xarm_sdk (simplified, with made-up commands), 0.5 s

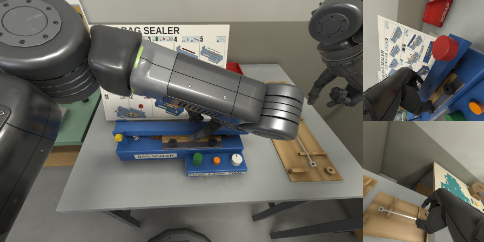R 441 -401 165, 0 1 -100, -27 -96 -1, 18, tips 15 24 125, 15 70 126, 6 44 74, -10 40 66, -21 39 60. L 422 -60 105, 1 58 -82, -100 3 0, 28, tips 15 -17 124, 15 -76 126, 6 -44 75, -10 -40 67, -21 -39 60. Base. Head -4 40. Camera 168 -9 444, 63 -5 -77, -7 -100 1
right.set_servo_cartesian([441.1, -400.8, 164.7, -179.7, 0.0, -15.5])
right.set_gripper_position(159)
right.move_thumb(14.9, 23.8, 124.8)
right.move_index(15.2, 69.6, 125.7)
right.move_middle(6.1, 43.8, 74.2)
right.move_ring(-9.8, 40.0, 66.3)
right.move_little(-21.4, 39.0, 60.0)
left.set_servo_cartesian([422.3, -60.3, 104.6, 179.7, 35.2, -91.7])
left.set_gripper_position(249)
left.move_thumb(15.1, -16.9, 124.3)
left.move_index(15.0, -76.4, 125.7)
left.move_middle(6.0, -43.7, 74.5)
left.move_ring(-9.7, -40.2, 66.5)
left.move_little(-20.8, -38.7, 59.8)
base.move(0.0, 0.0, 0.0)
head.move(-4.1, 40.0)

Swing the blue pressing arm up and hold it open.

right.set_servo_cartesian([440.9, -400.7, 164.8, -179.7, 0.0, -15.5])
right.set_gripper_position(158)
right.move_thumb(14.8, 23.9, 124.8)
right.move_index(14.4, 69.4, 125.9)
right.move_middle(6.0, 43.8, 73.6)
right.move_little(-21.2, 39.0, 60.1)
left.set_servo_cartesian([422.2, -60.4, 104.7, 179.7, 35.3, -91.7])
left.set_gripper_position(143)
left.move_thumb(15.3, -24.3, 124.3)
left.move_index(15.2, -65.2, 125.8)
left.move_middle(6.0, -43.0, 74.6)
left.move_ring(-9.8, -40.2, 66.8)
left.move_little(-21.4, -38.6, 59.7)
base.move(-0.2, 0.0, 0.0)
